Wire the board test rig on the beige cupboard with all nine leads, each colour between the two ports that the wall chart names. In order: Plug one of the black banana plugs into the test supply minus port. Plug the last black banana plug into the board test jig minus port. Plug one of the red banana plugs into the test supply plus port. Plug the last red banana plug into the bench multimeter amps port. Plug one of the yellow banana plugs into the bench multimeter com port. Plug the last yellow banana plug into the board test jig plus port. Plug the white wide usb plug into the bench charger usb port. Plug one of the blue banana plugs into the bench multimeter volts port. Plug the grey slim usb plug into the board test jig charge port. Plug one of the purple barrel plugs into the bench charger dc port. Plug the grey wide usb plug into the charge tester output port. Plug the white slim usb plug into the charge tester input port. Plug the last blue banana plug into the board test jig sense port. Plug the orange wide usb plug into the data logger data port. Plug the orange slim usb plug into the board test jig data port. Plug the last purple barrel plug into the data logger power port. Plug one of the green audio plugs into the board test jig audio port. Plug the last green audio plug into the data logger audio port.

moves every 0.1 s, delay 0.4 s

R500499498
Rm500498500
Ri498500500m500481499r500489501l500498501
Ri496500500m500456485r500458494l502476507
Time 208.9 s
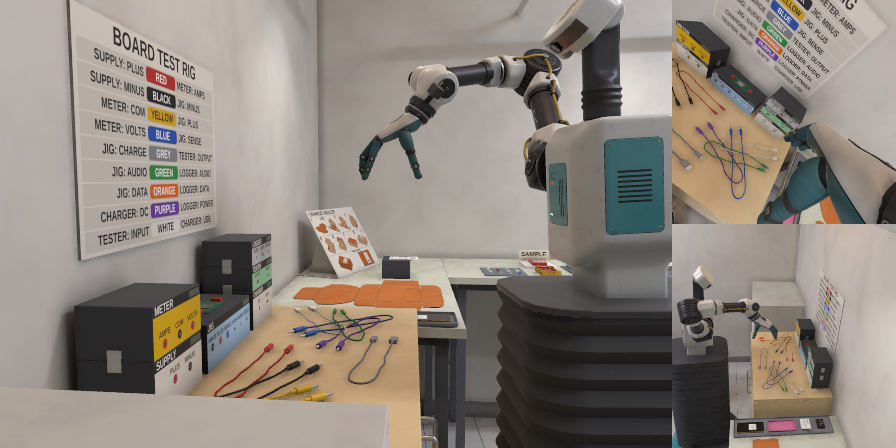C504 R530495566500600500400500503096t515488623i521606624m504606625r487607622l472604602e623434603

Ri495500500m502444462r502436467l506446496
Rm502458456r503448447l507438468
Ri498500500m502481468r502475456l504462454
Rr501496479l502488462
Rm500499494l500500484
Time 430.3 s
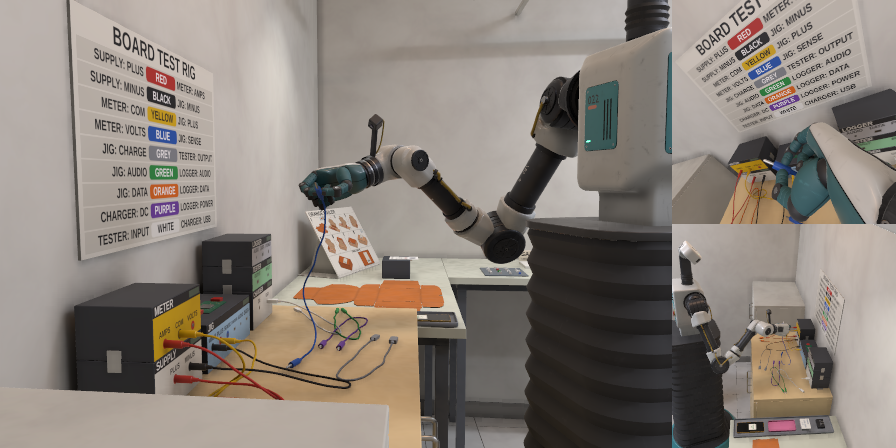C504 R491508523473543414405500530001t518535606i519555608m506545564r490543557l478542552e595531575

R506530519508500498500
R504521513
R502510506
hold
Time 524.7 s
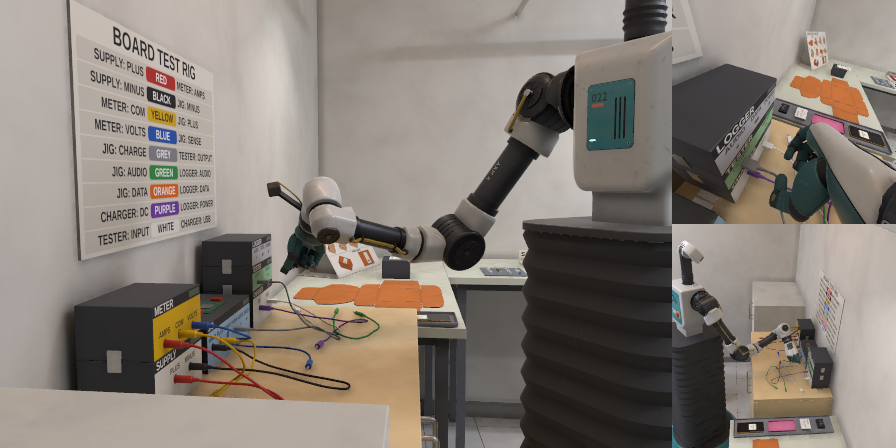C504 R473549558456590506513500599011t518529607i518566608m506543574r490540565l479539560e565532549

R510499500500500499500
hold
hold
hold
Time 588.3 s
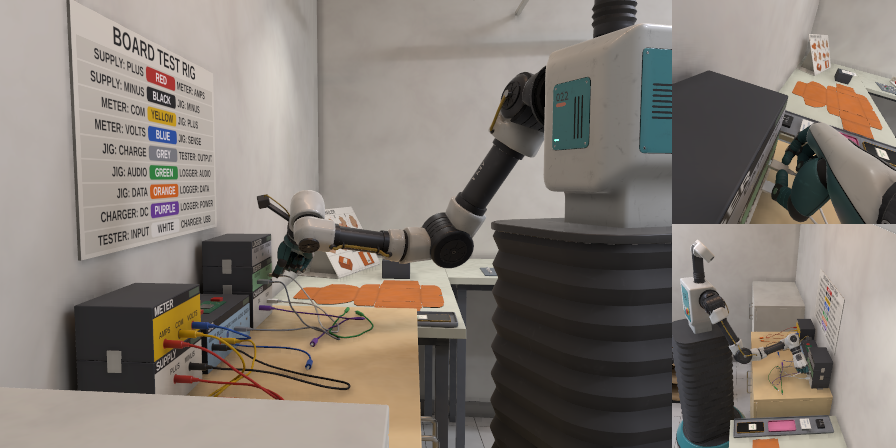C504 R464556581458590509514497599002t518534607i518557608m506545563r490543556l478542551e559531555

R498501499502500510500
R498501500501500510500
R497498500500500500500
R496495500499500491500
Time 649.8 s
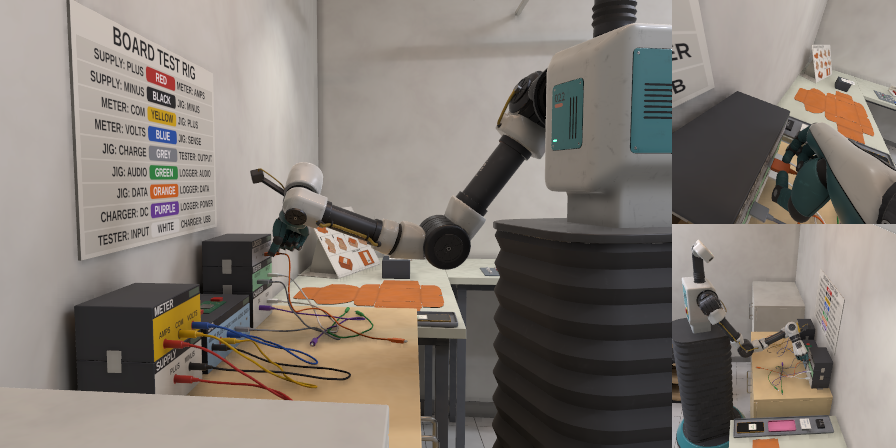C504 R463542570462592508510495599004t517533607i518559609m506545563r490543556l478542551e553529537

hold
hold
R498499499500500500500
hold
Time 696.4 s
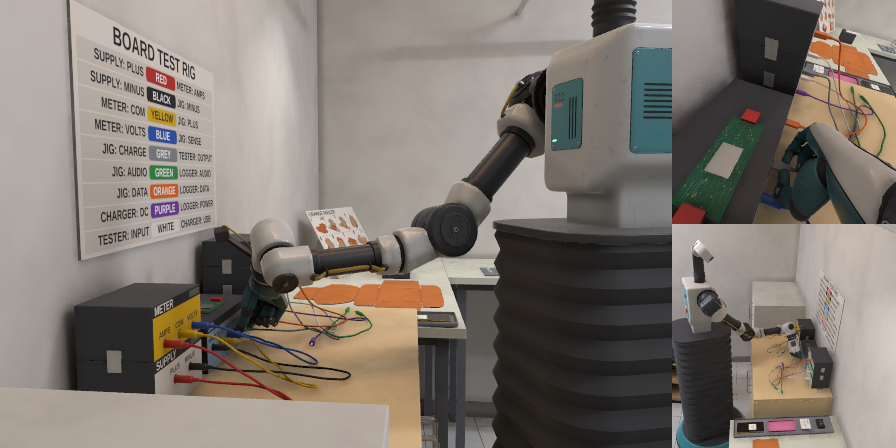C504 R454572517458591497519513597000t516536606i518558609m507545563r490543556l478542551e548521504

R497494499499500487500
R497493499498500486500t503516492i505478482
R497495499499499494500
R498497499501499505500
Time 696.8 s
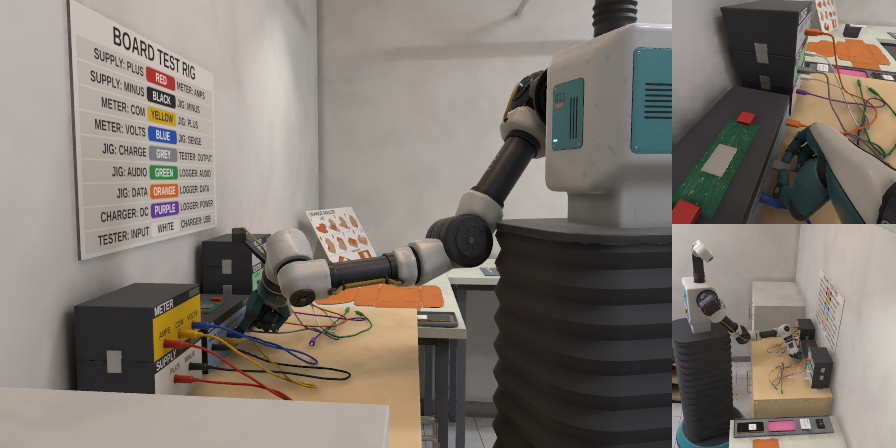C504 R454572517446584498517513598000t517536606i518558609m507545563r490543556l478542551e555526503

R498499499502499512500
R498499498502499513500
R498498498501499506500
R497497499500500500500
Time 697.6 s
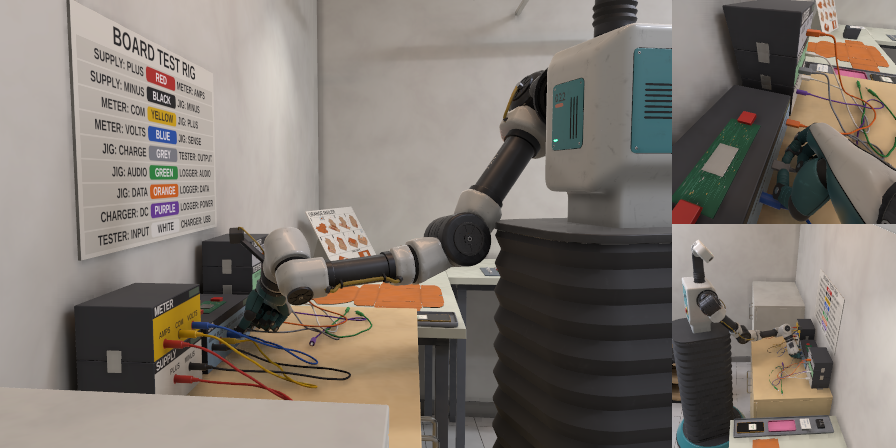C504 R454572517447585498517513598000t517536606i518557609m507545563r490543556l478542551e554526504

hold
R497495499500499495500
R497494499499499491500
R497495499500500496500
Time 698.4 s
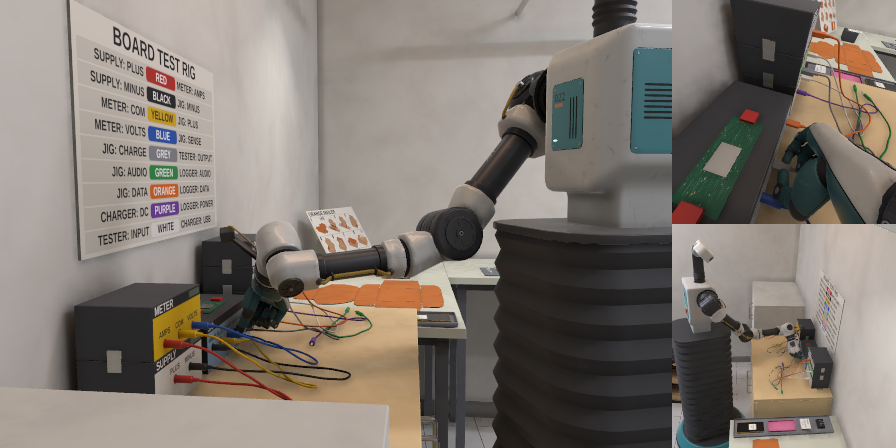C504 R454572517456590497519513597000t517536606i518557609m507545563r490543556l478542551e550523504

R496496499500500494500t503519488i505479485
R496494499499499487500
R496493499498499486500
R497495499499499494500
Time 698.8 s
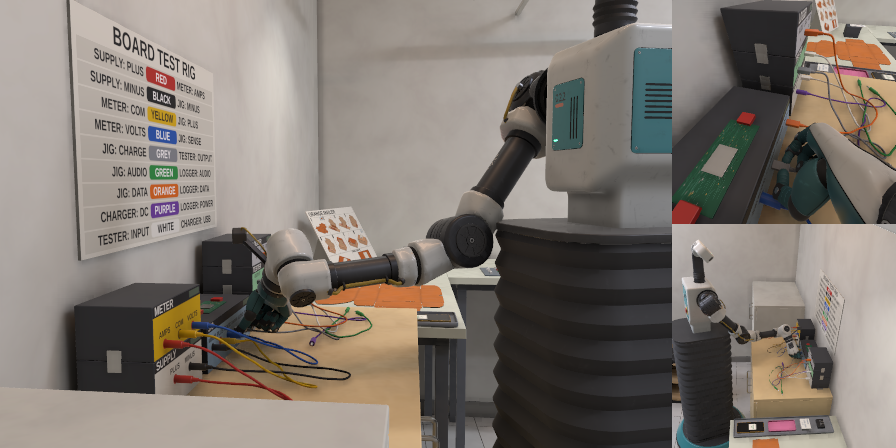C504 R454572517443582498517514598000t517535606i518557609m507545563r490543556l478542551e555526504

R497497499501500504500
R498499499502500511500
R498499499502499512500
R497498499501499506500
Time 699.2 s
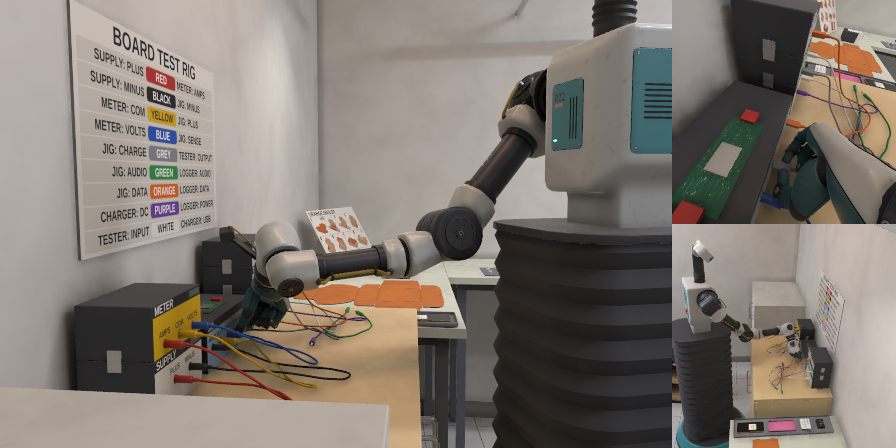C504 R454572517456590497519513597000t517536606i518558609m507545563r490543556l478542551e550523504

R497497499500499499500
R497496499
hold
R497496499500499500500
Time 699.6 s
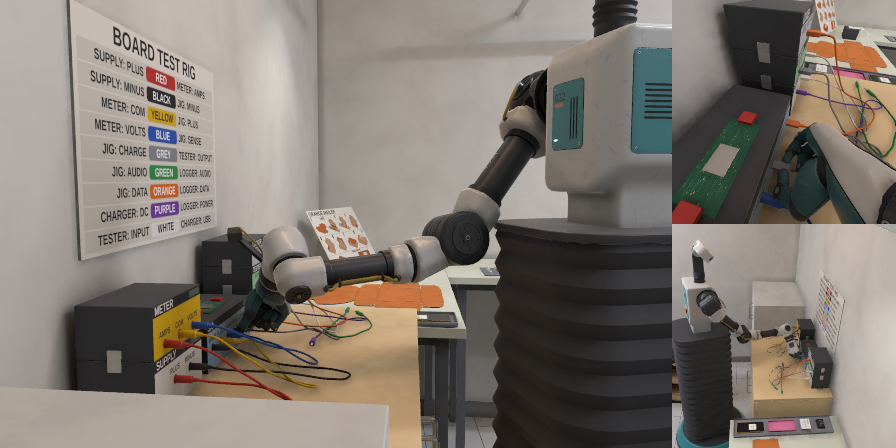C504 R454572517447585498517513598000t517536606i518558609m507545563r490543556l478542551e553525503

hold
hold
R497497498
hold
hold
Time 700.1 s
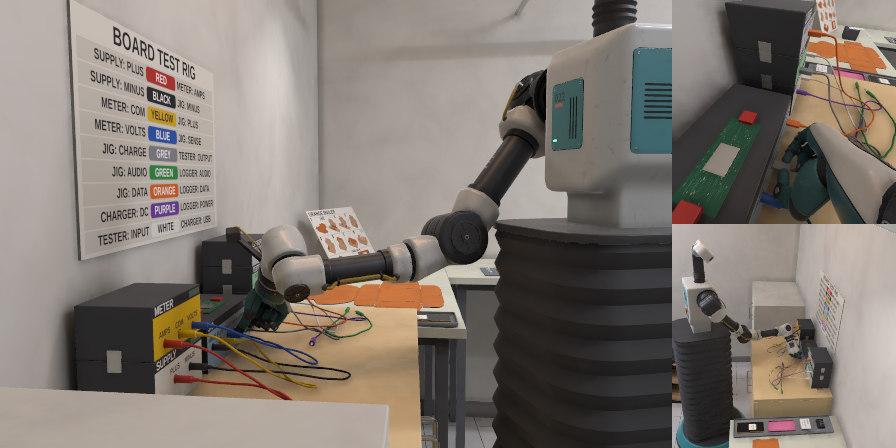C504 R454572517449586498518513598000t517536606i518558609m507545563r490543556l478542551e553525504

R497497497
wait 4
R499498499500500500500t501510495i502488493
R501499499t500499500i500499500
R502500500t500498500i500502500
Rt500495502i499504500
R501499500t500496500i500504499
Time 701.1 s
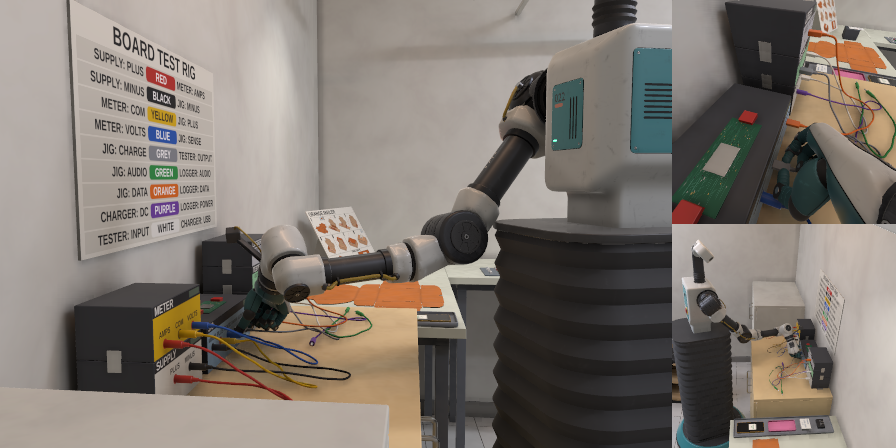C504 R454572517449586498518513598000t517536606i518558609m507545563r490543556l478542551e552525503

R502497499t500496500i500503500
R503494499t500496500
R504491499
R507487500
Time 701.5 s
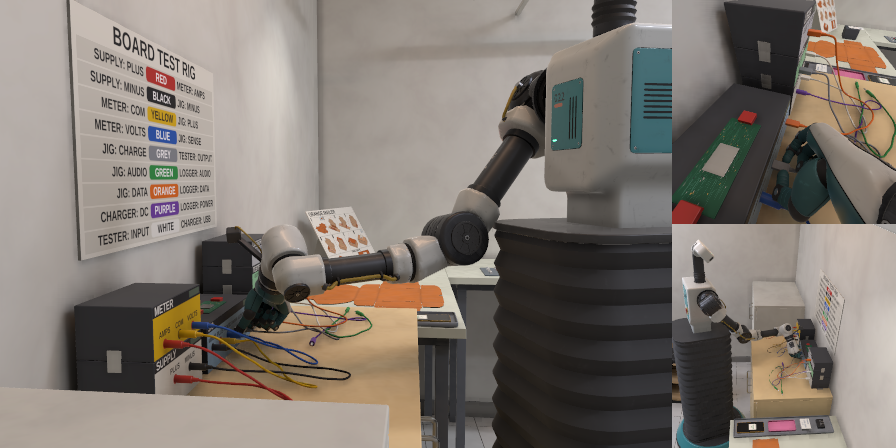C504 R454572517449586497518513598004t517534606i518561609m507545563r490543556l478542551e553525503

R511484501501499499500t500501500i500501499m500499505r500499502l500500502
R511483503503497494500m500498507r500498506l501498505
R509482505505494488500i500500499m500498507r500499505l500499503
R507479507506489483500m500500506r500499503l501498505
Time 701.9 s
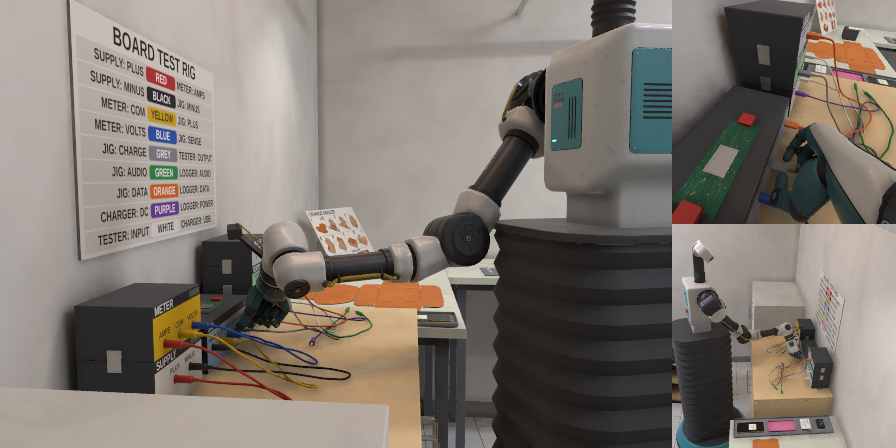C504 R455570517450586497518513598009t517530606i518563609m507545563r490543556l478542551e554525503

R509476509507483481500r500498503l500499504
R510476510506477483500m500501503r500498503l501498503
R513478510505473488500r500499503l500500502
R515482508502471494500l500500501
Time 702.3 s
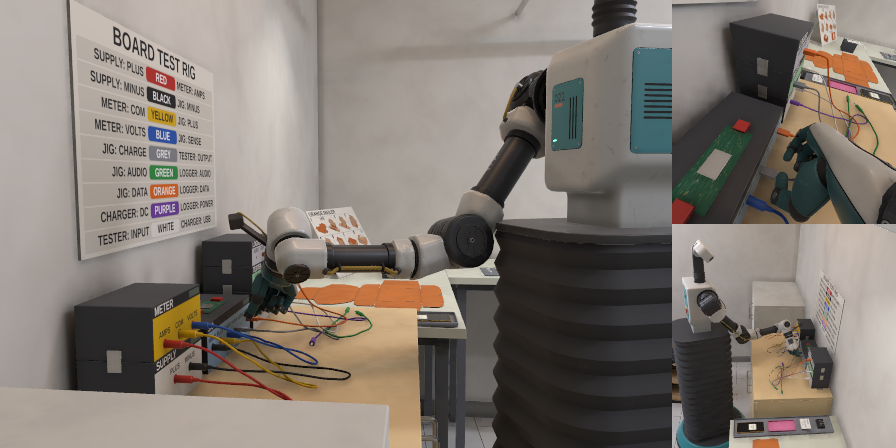C504 R459564518458591498513508599007t517531606i518563608m507542570r490541561l478541555e555526503

R517485507501469500500l500500501
R519489507499469504500r500501501
R521492507497470508500r500501501
R523495506495471510500r500501501
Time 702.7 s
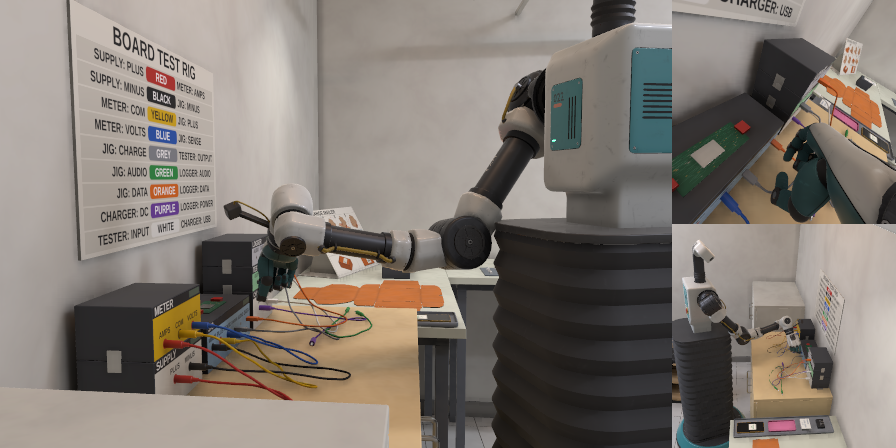C504 R463557522478597496484501599007t517531606i518563608m507543574r490539564l479539559e555527505

R526498505493472510500
R528500505493472509500
R528503504493471507500
R527510503495469504500
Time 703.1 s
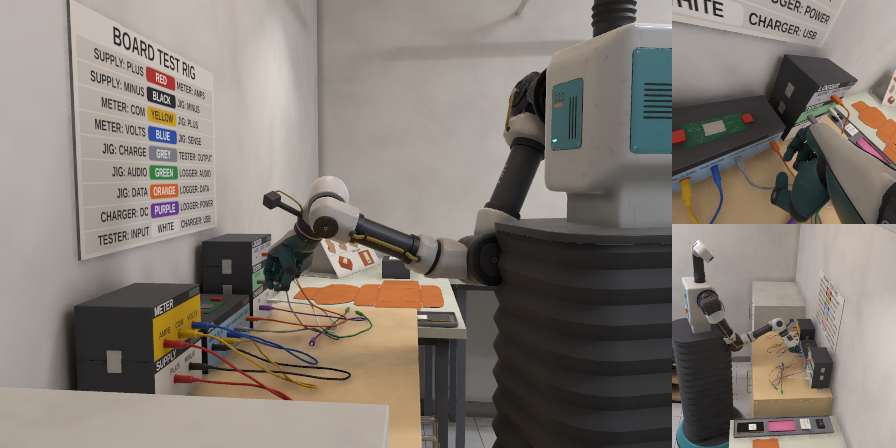C504 R470553524476596484447501585007t517531606i518563608m507543574r490540565l478539560e567535510

R525519501497469502500
R521529499498472501500
R517536497499477500500
R511534497499483499500
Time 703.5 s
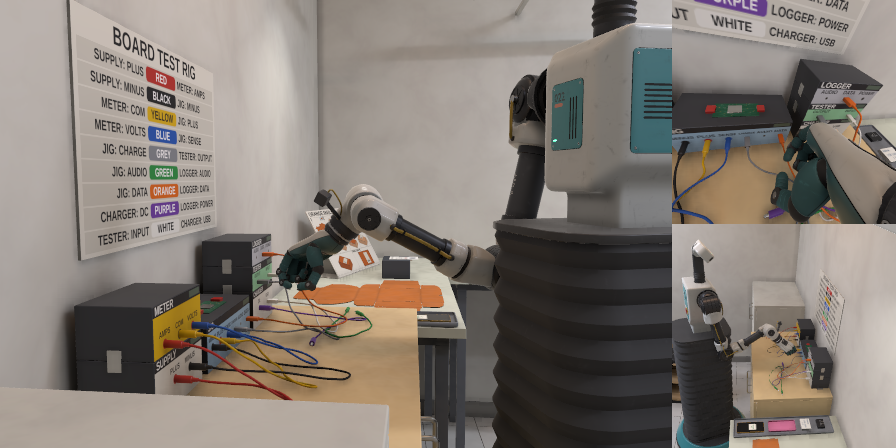C504 R480554526475591467420500560007t517531606i518563608m507543574r490540566l478539560e584543524

R507525498500489500500
R503513499
R501505499500498500500
hold
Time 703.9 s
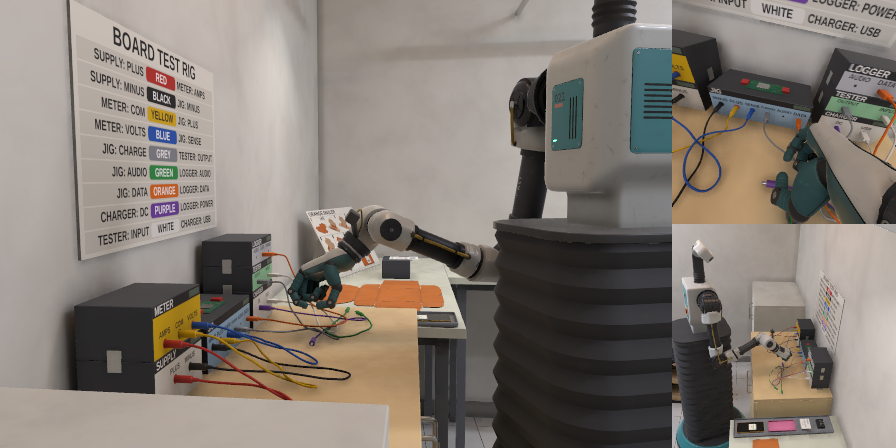C504 R488565525487590458404500529007t517531606i518563608m507543574r490540566l478539560e594543542

hold
hold
hold
hold
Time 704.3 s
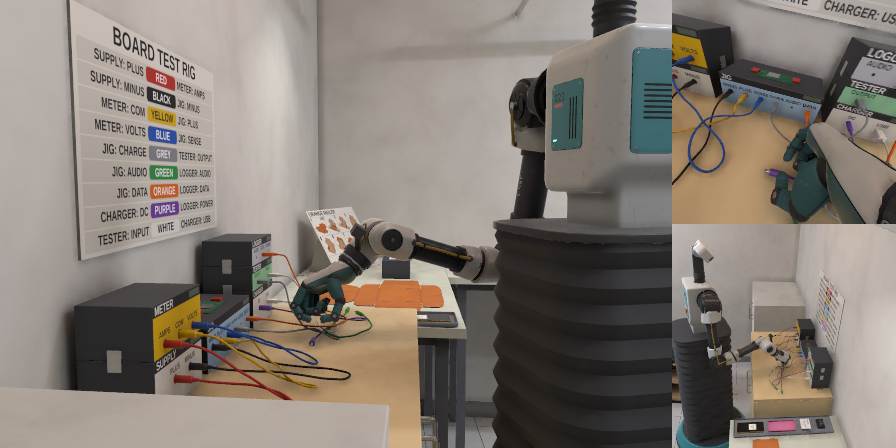C504 R489570525490590457402500522007t517531606i518563608m507543574r490540566l478539560e597543546

R499499499
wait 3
R498508499500496500500t500498501i500502500
R497518500500491500500
R496524500500489500500t500498500
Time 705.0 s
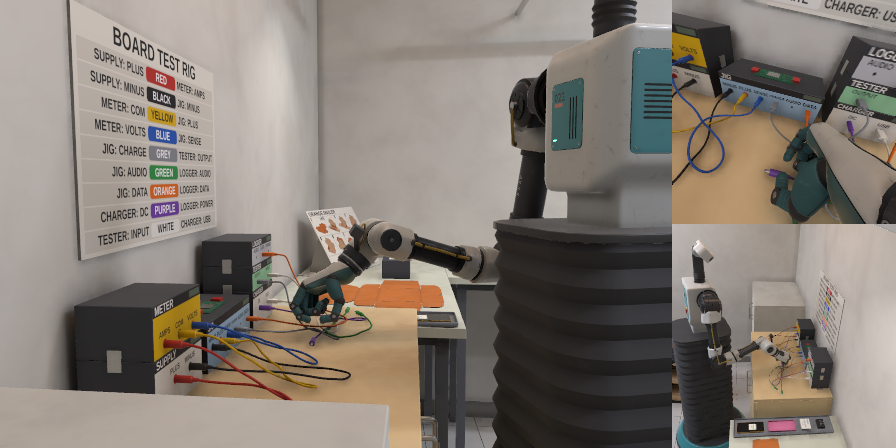C504 R489570525491590457402500522007t517531606i518563608m507543574r490540566l478539560e596542546

R496523499500491500500
R498518498500495500500
R500512497
R501506497
hold
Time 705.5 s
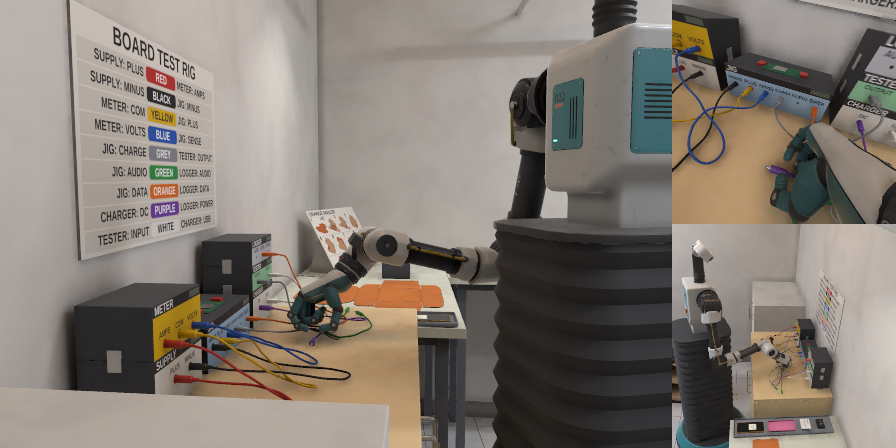C504 R488576525495590457401500513010t517529607i518565608m507543574r490540566l478539560e595542548

Ri499500500l501500500
Rt500499501i499500500
hold
Rt500504501i500496500
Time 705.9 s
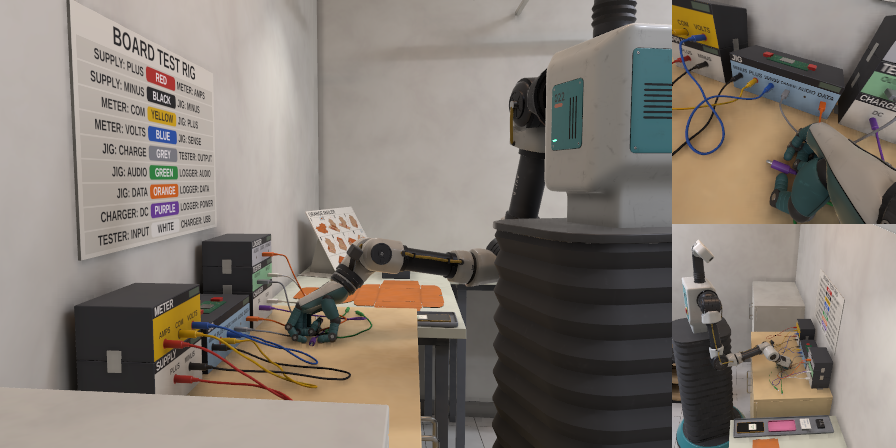C504 R487580525496590456400500508010t517529606i518565608m507543574r490540566l478539560e594542548

hold
Ri500496501
Rt500503501i501496501
Ri500496500
Rt499498500i500495500
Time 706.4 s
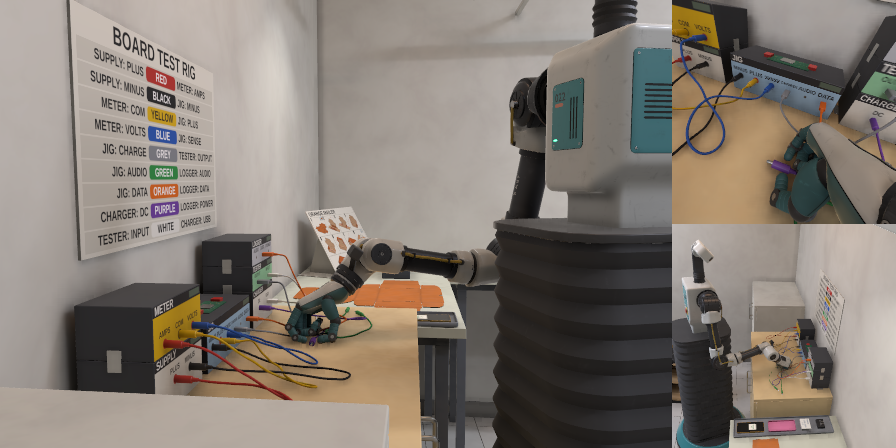C504 R487580525496590456400499508008t518530606i518563607m507543574r490540566l479539560e593542548

Rt499496500i500495500
Rt499498500i500500501
Rt500503499i501498498m500500499r500500499l500500499
Rt500508498i501495497m500500497r500500497l500500497
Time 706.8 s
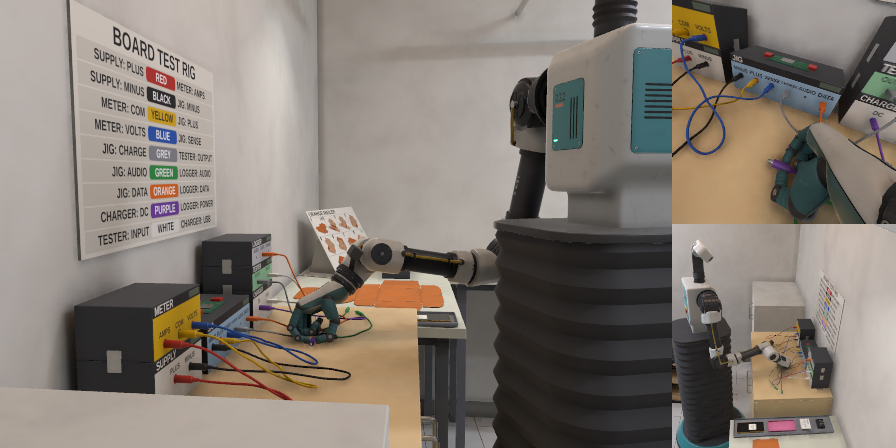C504 R487580525496590456400499508003t518534606i518559608m507543574r490540566l479539560e593542548

Rt500510497i501493496
Rt500509497i501493497m500500497r500500497
Ri501493497m500500497r500500497l501501497
Rm500500497
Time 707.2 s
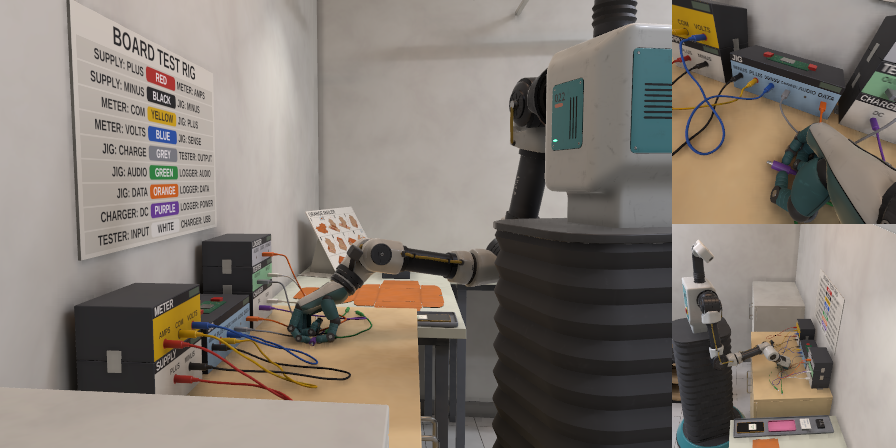C504 R487581525496590456400500509002t518533605i519556607m507544573r490540565l479539559e593542548

Rt500509497i501492497m500500497r500500497
Rm500500497r500500497l500500498
hold
Rt500509496m500500497r500501497l500500498
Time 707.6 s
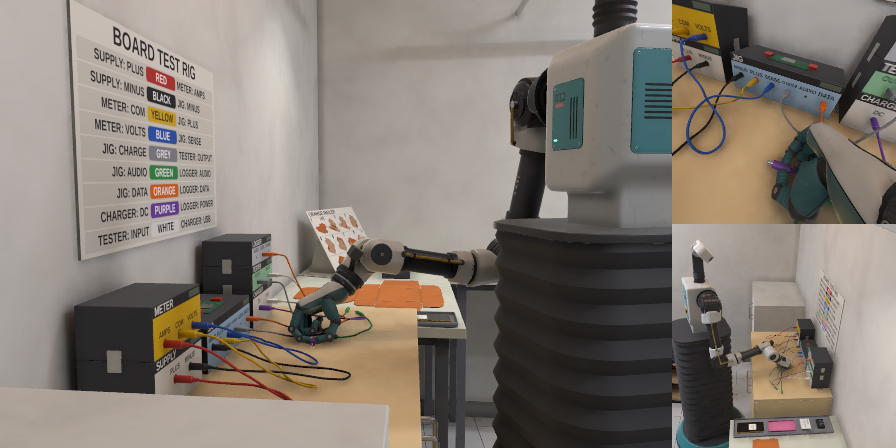C504 R487581525496590456400500508000t518535605i519556607m507544569r490540561l479540556e594542548

hold
R501503499
R501500499m500501498r499501499l500501499
R501496499
R501492499i502491496r499501499l500501499
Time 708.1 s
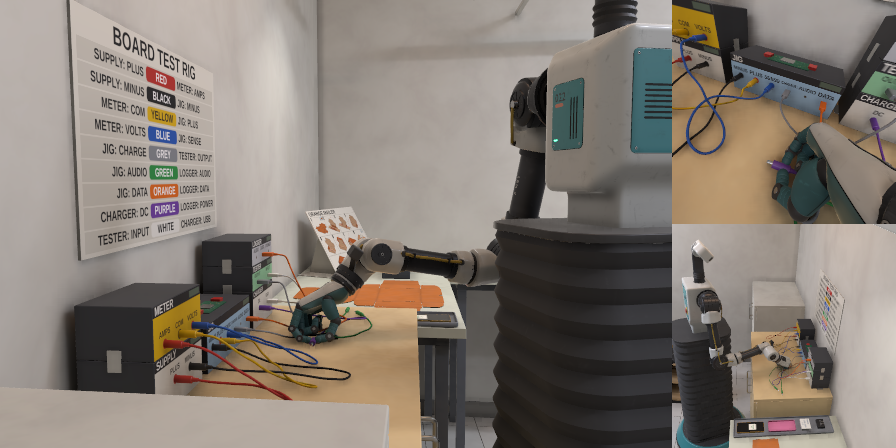C504 R487581525496590456400499508000t518535606i519555607m507544565r490541558l479540553e594542548

R500488499t501508497i502492496r500502499l500501499
R500484499t500505498i501495497
R501482498i500495497r500501500
R508482495500501500500t500505498i500495498
R516483491500502500500m500500501
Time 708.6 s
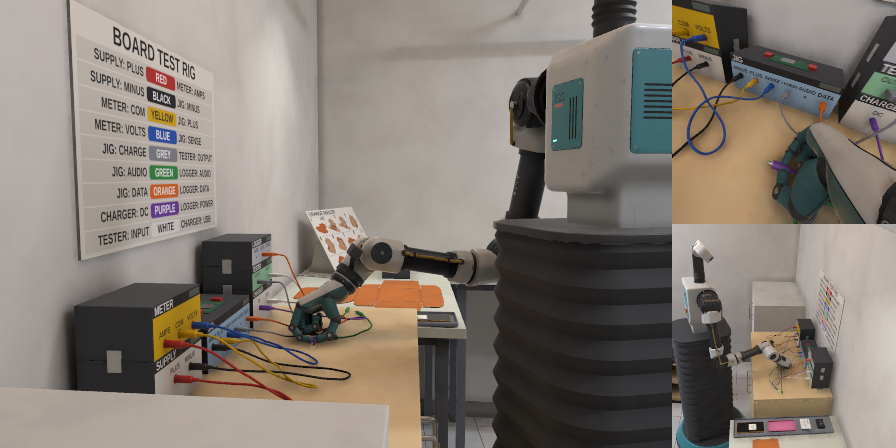C504 R487580525497590456400500509000t518535606i519556608m507545563r490542556l478541552e594542548

R523484488500503500500l500500501
R524485487500503500500
R520488489
R514491492500501500500
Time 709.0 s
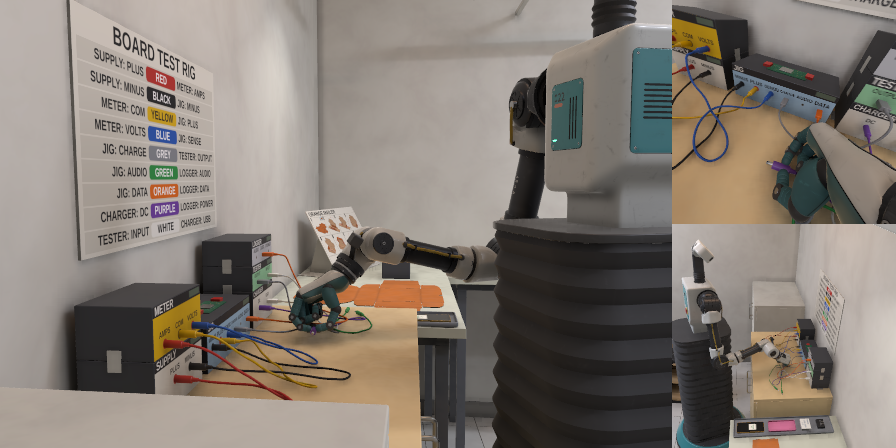C504 R488574524496590456400500509000t517535606i519556608m507545563r490543556l478542551e594542549

R507494496
R503497498
hold
hold
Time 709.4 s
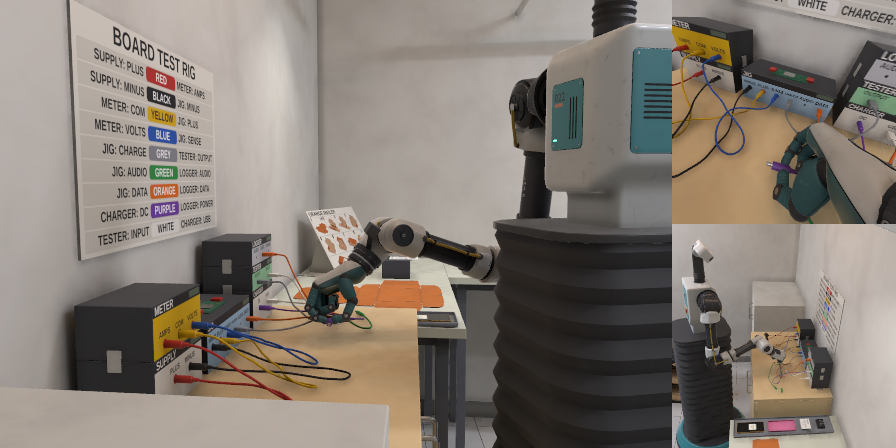C504 R496569520495590456401500513000t517535606i519556609m507545564r490543556l478542552e602543545

B500504495
B500515484
B500530468
B500542455
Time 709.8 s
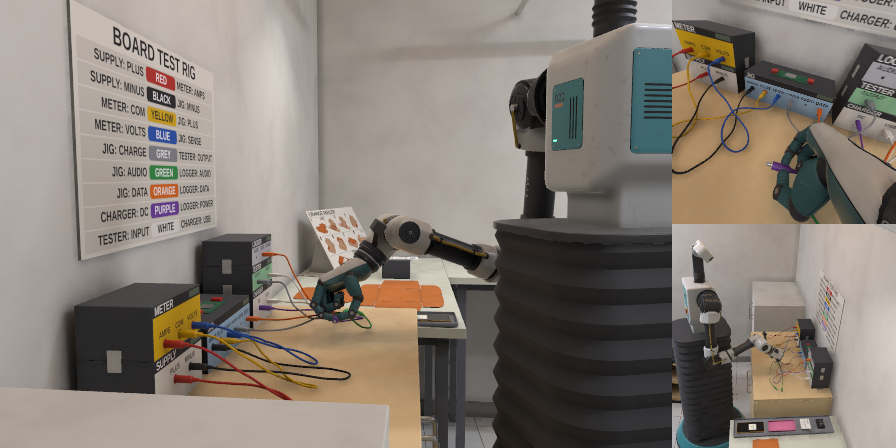C504 R498568519494590456401500513000t517535606i519556609m507545564r490543556l478542552e603543544

B501548449
B501547450
B500539458
B500524473
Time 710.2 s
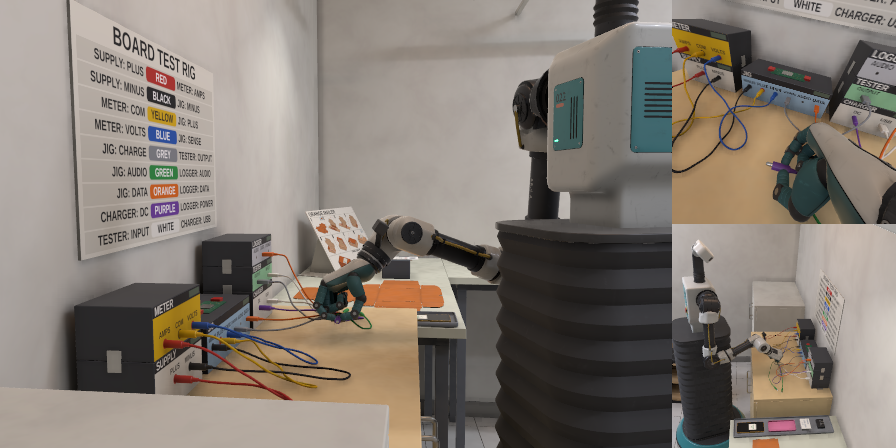C504 R500568520493590456402500517000t517535606i519556609m507545564r490543556l478542552e607543537

hold
hold
hold
hold
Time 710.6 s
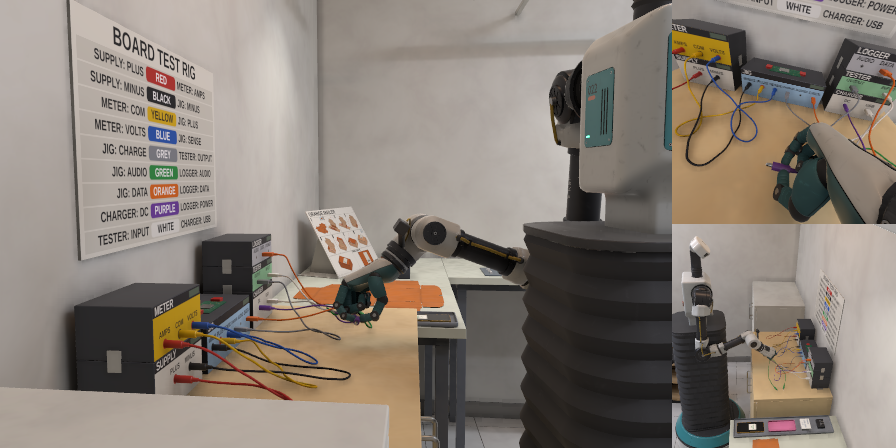C504 R510567513486590459405500531000t517535606i519556609m507545564r490543556l478542552e617543520

hold
hold
hold
hold
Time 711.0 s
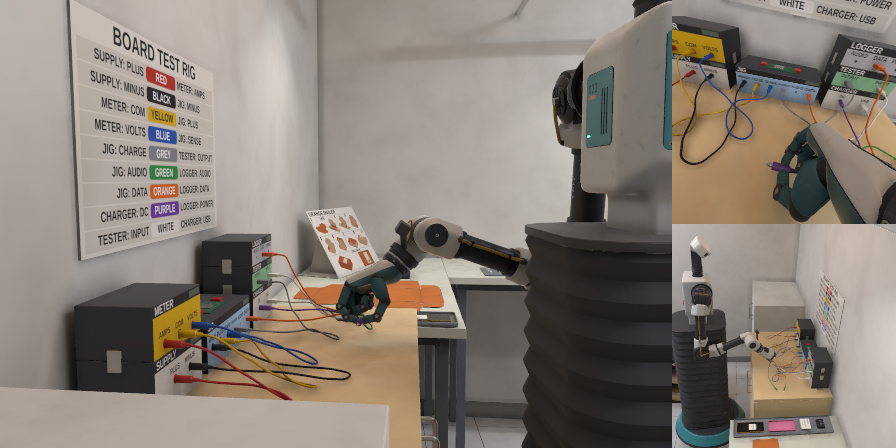C504 R510568516486590458405500532000t517535606i519556609m507545564r490543556l478542552e618543519

hold
hold
hold
hold
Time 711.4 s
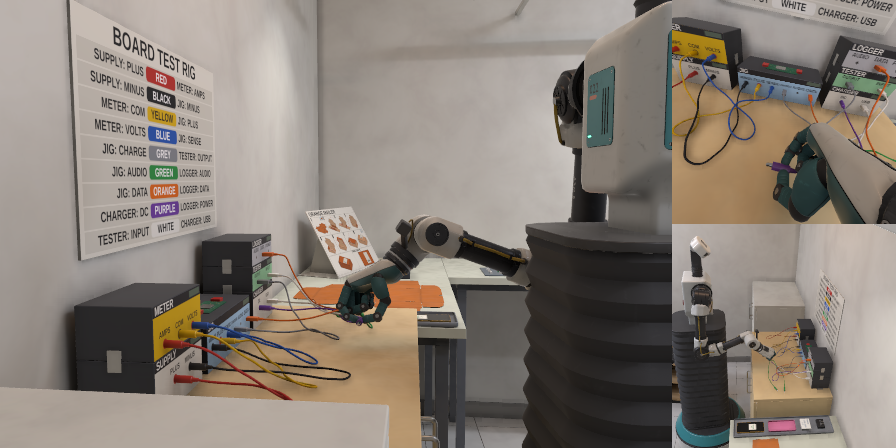C504 R510567514486590459405500532000t517535606i519556609m507545564r490543556l478542552e618543517

hold
hold
hold
hold
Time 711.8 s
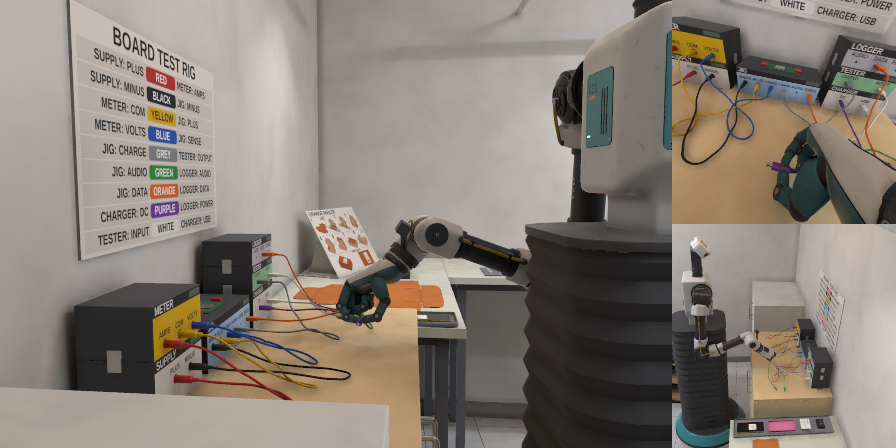C504 R510568515486590458405500532000t517535606i519556609m507545564r490543556l478542552e618543518

hold
hold
hold
R504490500496505502500
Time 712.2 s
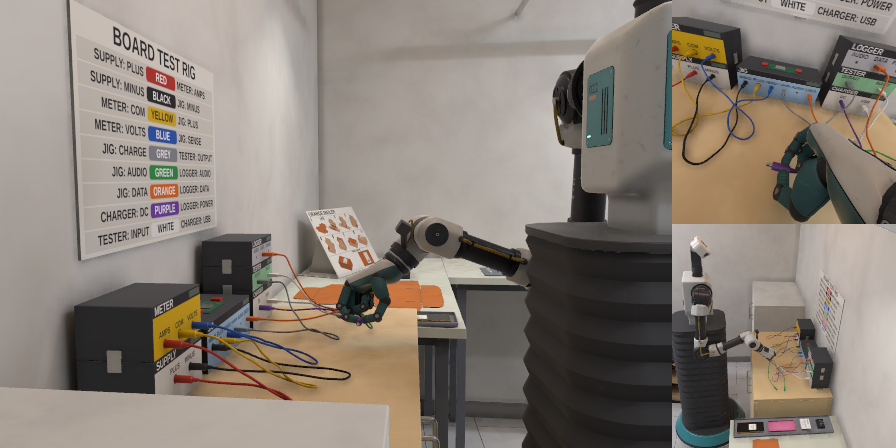C504 R510567515486590458405500532000t517535606i519556609m507545564r490543556l478542552e618543518

R509481501491511504500
R514472501485516507500
R516468501482519509500
R514466502480520512500
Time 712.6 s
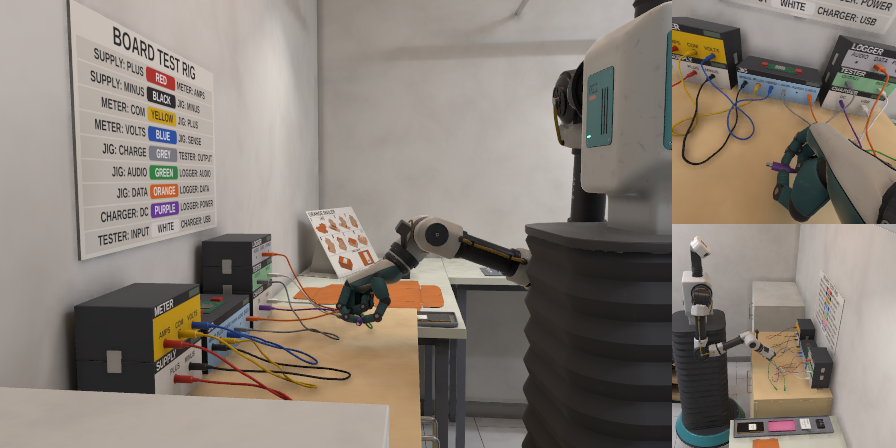C504 R510568515486590458405500532000t517535606i519556609m507545564r490543556l478542552e618543518

R510466502480519514500i501494497
R503466502480517516500t501507497i501493496l501500500
R496465503480516517500m500500499
R485460507483515516500t502509496i502492495l501500499
